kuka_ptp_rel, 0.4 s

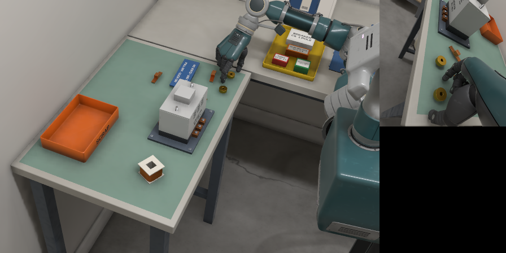R joints 128 104 -121 94 116 -83 -70, 366 -472 14, 1 0 -100, 49 87 0, 41, tips 15 9 124, 15 86 125, 6 43 73, -10 40 65, -22 40 58. Torso joints 527. Base. Camera 294 740 977, 11 -70 -71, -97 -22 7

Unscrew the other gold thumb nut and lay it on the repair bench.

PTP_REL {A1 0.14, A2 0.26, A3 3.95, A4 1.83, A5 -0.83, A6 -1.37, A7 5.76}
GRIP(39.6)
SET_index({index_x 0.4, index_y -1.9, index_z 0.0})
SET_middle({middle_x 0.0, middle_y 0.0, middle_z 1.5})
SET_little({little_x -0.2, little_y -1.0, little_z 0.8})
